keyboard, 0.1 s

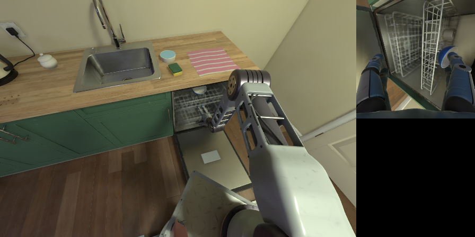R 188 824 568, -20 63 75, -17 -78 61, 126, tips 18 -75 146, 18 75 147, -18 76 147, -18 -73 148. Base. Camera 921, 0 84 55, 100 0 0

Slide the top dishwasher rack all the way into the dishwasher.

> d2 r4 s7 ring 0 1 0
